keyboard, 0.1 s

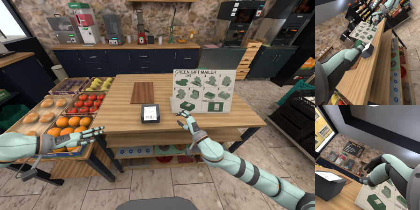R 108 405 347, -51 47 72, -3 -85 53, 21, tips 12 22 104, 18 57 105, 3 56 105. L -293 425 215, 21 96 19, -72 28 -63, 24, tips 47 -87 63, 22 -118 85, 4 -129 86. Base. Camera 1418, 0 67 74, 100 -1 0

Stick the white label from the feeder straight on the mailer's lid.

-
